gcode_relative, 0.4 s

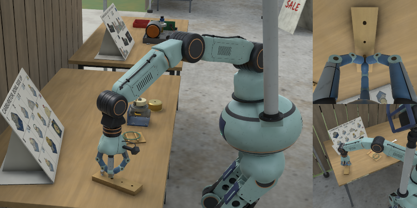R 443 501 37, 0 -1 -100, 82 57 0, 7, tips 0 -11 132, 10 6 132, -10 6 132. Base. Camera 198 1832 852, 7 -92 -38, -99 -10 4

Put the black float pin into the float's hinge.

G91 G1 X0.0 Y0.0 Z0.0 A0.0 B0.0 C0.0 S0.0
M100 (thumb) 0.0 1.0 -0.8
M100 (index) -1.2 -0.7 0.4
M100 (middle) 0.1 -1.1 0.4
